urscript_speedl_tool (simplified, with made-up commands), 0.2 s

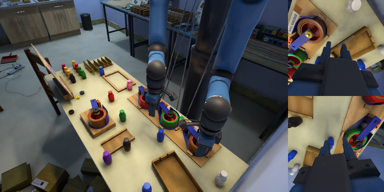R 46 554 531, 0 100 0, 45 0 89, 37. L 218 571 341, 0 100 0, -37 0 -93, 29. Base. Camera 694, 0 66 75, 100 0 0

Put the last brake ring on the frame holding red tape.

right: speedl(in_tool([0.000, 0.000, 0.000, 0.00, 0.00, 0.00]), a=5)
right: rq_move(154)
left: speedl(in_tool([0.000, 0.000, 0.000, 0.00, 0.00, 0.00]), a=5)
left: rq_move(175)
set_base([0.112, -0.020, 0.00])
